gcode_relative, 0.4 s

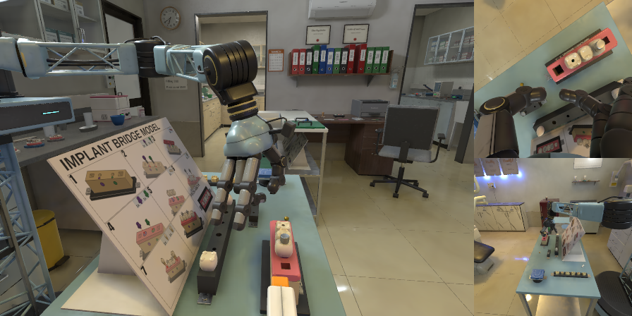R 862 19 987, 29 1 -96, -46 -88 -14, 21, tips 0 -24 158, 30 125 157, 0 21 160, -30 125 157. Camera 917 -480 1224, -23 93 -29, 97 23 -1

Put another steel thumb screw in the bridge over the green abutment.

G91 G1 X-15.3 Y41.8 Z-7.6 A-8.0 B1.3 C29.7 S21.2
